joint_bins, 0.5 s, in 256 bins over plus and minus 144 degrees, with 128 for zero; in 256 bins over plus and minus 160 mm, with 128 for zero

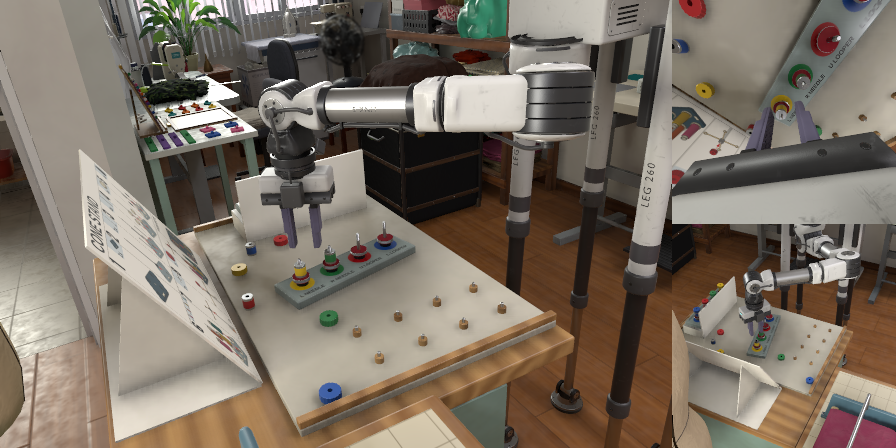R joints -46 102 89 104 78 88 71, 731 -54 101, 0 0 -100, -78 62 0, 30. Torso joints 628. Base. Camera 1040 666 501, -41 -80 -44, -86 50 -10

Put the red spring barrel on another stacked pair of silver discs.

139 125 132 107 131 128 139 70 128 128 128 128
